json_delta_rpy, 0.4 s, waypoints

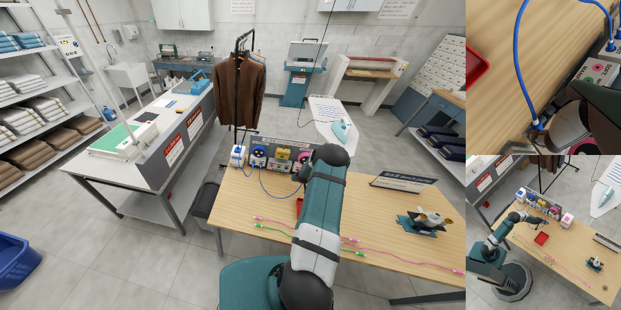R 610 -337 904, 20 -79 -58, 67 54 -51, 5, tips 15 32 124, 16 60 125, 7 45 63. Base. Camera 22 167 1726, 72 -5 -69, -7 -100 0

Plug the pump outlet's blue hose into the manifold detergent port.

{"arm": {"position": {"x": 35.1, "y": 81.4, "z": 2.0}, "rotation": {"roll": -4.6, "pitch": 13.8, "yaw": 24.2}, "grip": 0.00, "thumb": {"thumb_x": 0.8, "thumb_y": 7.1, "thumb_z": -2.0}, "index": {"index_x": 0.9, "index_y": -7.9, "index_z": -2.2}, "middle": {"middle_x": -0.1, "middle_y": 0.2, "middle_z": 0.7}}}
